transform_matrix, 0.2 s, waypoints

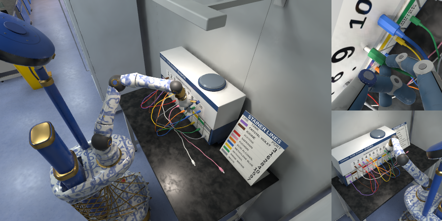R 638 -38 1046, 46 1 -89, -89 -2 -46, 15, tips 0 29 103, 8 3 145, -9 2 144. Base. Camera 114 -739 1892, 31 64 -70, 88 -47 -3
matrix: 0.025 -0.888 0.458 0.638 -1.000 -0.020 0.015 -0.038 -0.004 -0.459 -0.889 1.046; gripper: 0.015; thumb: 0.000 0.029 0.103; index: 0.008 0.003 0.145; middle: -0.009 0.002 0.144
base: 0.000 0.000 0.000

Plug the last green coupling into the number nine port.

matrix: 0.015 -0.890 0.455 0.639 -1.000 -0.014 0.006 -0.038 0.001 -0.455 -0.891 1.051; gripper: 0.000; thumb: 0.000 0.029 0.102; index: -0.006 0.000 0.137; middle: 0.005 0.001 0.137
base: 0.000 0.000 -0.001
